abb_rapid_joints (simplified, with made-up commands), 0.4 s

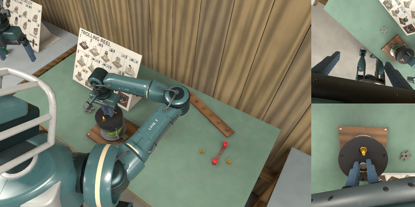R joints 100 36 -93 114 -82 89 -87, 396 -106 163, 1 1 -100, 27 96 1, 17. L joints 147 33 -122 81 -46 102 -140, 438 208 415, -1 0 -100, 0 -100 0, 110. Torso joints 373. Base. Camera -223 -403 990, 64 9 -77, 11 -99 -3
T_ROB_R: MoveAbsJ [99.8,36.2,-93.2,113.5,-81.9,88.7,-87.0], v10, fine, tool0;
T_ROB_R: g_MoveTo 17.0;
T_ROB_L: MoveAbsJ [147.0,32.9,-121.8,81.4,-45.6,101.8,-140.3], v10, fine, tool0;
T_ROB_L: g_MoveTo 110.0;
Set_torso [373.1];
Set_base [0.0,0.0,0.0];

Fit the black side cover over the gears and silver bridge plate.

T_ROB_R: MoveAbsJ [99.8,35.8,-93.6,113.6,-82.7,88.8,-86.2], v10, fine, tool0;
T_ROB_R: g_MoveTo 7.2;
Set_base [0.1,0.0,0.0];
